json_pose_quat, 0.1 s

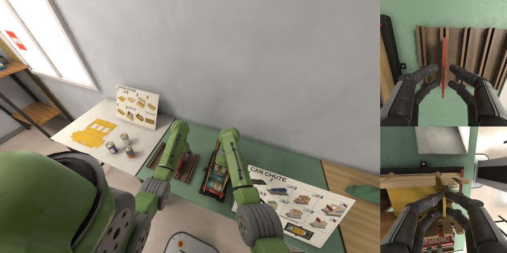R 486 9 171, -13 -1 -99, -99 0 13, 0, tips 19 -6 146, 18 9 146, -18 9 146, -18 -7 146. L 519 250 118, -1 0 -100, 0 100 0, 20, tips 19 18 147, 18 -18 147, -18 -18 147, -18 18 147. Base. Camera 108 31 879, 64 26 -73, 37 -93 0
{"right": {"position": [0.486, 0.009, 0.171], "rotation": [0.049, 0.706, -0.706, -0.041], "gripper": 0.000, "thumb": [0.019, -0.006, 0.146], "index": [0.018, 0.009, 0.146], "middle": [-0.018, 0.009, 0.146], "ring": [-0.018, -0.007, 0.146]}, "left": {"position": [0.519, 0.250, 0.118], "rotation": [0.004, -0.001, -1.000, 0.001], "gripper": 0.020, "thumb": [0.019, 0.018, 0.147], "index": [0.018, -0.018, 0.147], "middle": [-0.018, -0.018, 0.147], "ring": [-0.018, 0.018, 0.147]}, "base": [0.000, 0.000, 0.000]}

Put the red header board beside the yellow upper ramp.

{"right": {"position": [0.486, 0.009, 0.170], "thumb": [0.019, 0.010, 0.136], "index": [0.018, -0.015, 0.133], "middle": [-0.018, -0.014, 0.133], "ring": [-0.018, 0.017, 0.132]}, "left": {"position": [0.518, 0.249, 0.095], "gripper": 0.013, "thumb": [0.019, 0.013, 0.147], "index": [0.018, -0.014, 0.147], "middle": [-0.018, -0.014, 0.147], "ring": [-0.018, 0.014, 0.147]}}
